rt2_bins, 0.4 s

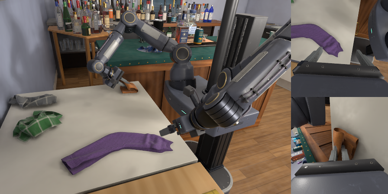R 362 -270 817, -78 -11 -62, 62 8 -78, 12. L 356 256 888, 7 -67 -74, -99 -10 0, 110. Base. Camera 685 681 1301, -37 -79 -49, -91 40 4

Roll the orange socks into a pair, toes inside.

0 126 133 127 128 127 119 240 128 128 128 128 128 128 0 128 128 128
